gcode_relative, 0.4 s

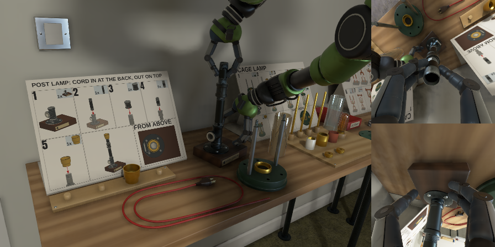R 612 -242 61, 11 41 -90, -94 -25 -23, 60, tips 0 -39 145, 12 38 146, -12 38 147. L 593 -175 290, 0 -3 -100, 55 84 -2, 17, tips 0 17 145, 12 -17 146, -12 -17 146. Base. Camera -97 335 451, 81 -46 -36, -48 -88 5

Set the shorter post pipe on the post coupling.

T1 G91 G1 X0.0 Y0.0 Z0.0 A0.0 B0.0 C0.0 S70.8
T2 G91 G1 X0.2 Y-0.5 Z-1.4 A0.0 B0.1 C-21.5 S2.7
